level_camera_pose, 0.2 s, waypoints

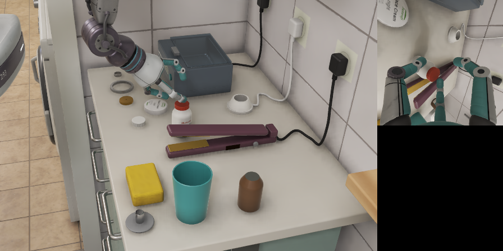R -19 550 955, 66 69 30, 75 -60 -27, 55, tips 0 -34 123, 29 17 123, -30 17 125. Camera 658, 1 56 83, 100 -2 0
R495638489566569530575440473055t500500500i500500500m500500500

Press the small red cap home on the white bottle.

R497637486566570527573447458054m501500498
